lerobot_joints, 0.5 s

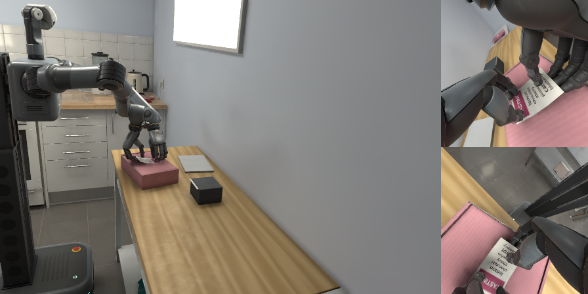R joints 93 56 -110 121 94 -59 -112, 467 -123 904, 48 8 -88, -86 -14 -48, 16, tips 17 30 123, 25 63 125, 6 63 124, -14 64 121. L joints 79 30 -100 68 -54 27 132, 553 -107 892, 3 -3 -100, -23 97 -3, 34, tips 17 -21 124, 26 -72 125, 6 -72 124, -15 -72 121. Torso joints 713. Base. Camera 254 -1598 1478, 38 87 -32, 92 -37 9
{"right_j1.pos": 92.6, "right_j2.pos": 55.6, "right_j3.pos": -109.9, "right_j4.pos": 120.7, "right_j5.pos": 93.7, "right_j6.pos": -59.1, "right_j7.pos": -112.1, "right_grip.pos": 17, "right_thumb_x.pos": 16.9, "right_thumb_y.pos": 30.5, "right_thumb_z.pos": 123.5, "right_index_x.pos": 25.0, "right_index_y.pos": 63.4, "right_index_z.pos": 124.5, "right_middle_x.pos": 5.6, "right_middle_y.pos": 63.1, "right_middle_z.pos": 124.5, "right_ring_x.pos": -14.1, "right_ring_y.pos": 63.6, "right_ring_z.pos": 120.7, "left_j1.pos": 78.9, "left_j2.pos": 29.6, "left_j3.pos": -100.3, "left_j4.pos": 68.2, "left_j5.pos": -53.7, "left_j6.pos": 26.8, "left_j7.pos": 132.2, "left_grip.pos": 35, "left_thumb_x.pos": 16.9, "left_thumb_y.pos": -21.5, "left_thumb_z.pos": 123.6, "left_index_x.pos": 25.8, "left_index_y.pos": -72.0, "left_index_z.pos": 124.8, "left_middle_x.pos": 5.6, "left_middle_y.pos": -72.0, "left_middle_z.pos": 124.4, "left_ring_x.pos": -14.8, "left_ring_y.pos": -72.2, "left_ring_z.pos": 121.1, "t1.pos": 712.7, "forward.pos": 0.0, "left.pos": 0.0, "turn_left.pos": 0.0}

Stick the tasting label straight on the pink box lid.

{"right_j1.pos": 92.2, "right_j2.pos": 55.2, "right_j3.pos": -108.7, "right_j4.pos": 119.6, "right_j5.pos": 98.6, "right_j6.pos": -62.0, "right_j7.pos": -114.8, "right_grip.pos": 16, "right_thumb_x.pos": 16.9, "right_thumb_y.pos": 30.7, "right_thumb_z.pos": 123.4, "right_index_x.pos": 24.9, "right_index_y.pos": 63.5, "right_index_z.pos": 124.5, "right_middle_x.pos": 5.6, "right_middle_y.pos": 63.6, "right_middle_z.pos": 124.7, "right_ring_x.pos": -14.3, "right_ring_y.pos": 63.6, "right_ring_z.pos": 120.7, "left_j1.pos": 78.2, "left_j2.pos": 29.5, "left_j3.pos": -100.0, "left_j4.pos": 67.8, "left_j5.pos": -53.6, "left_j6.pos": 26.7, "left_j7.pos": 131.5, "left_grip.pos": 34, "left_thumb_x.pos": 16.8, "left_thumb_y.pos": -22.3, "left_thumb_z.pos": 123.6, "left_index_x.pos": 25.7, "left_index_y.pos": -72.0, "left_index_z.pos": 124.9, "left_middle_x.pos": 5.6, "left_middle_y.pos": -71.3, "left_middle_z.pos": 124.1, "left_ring_x.pos": -15.3, "left_ring_y.pos": -72.7, "left_ring_z.pos": 121.1, "t1.pos": 712.5, "forward.pos": -0.2, "left.pos": 0.0, "turn_left.pos": 0.0}
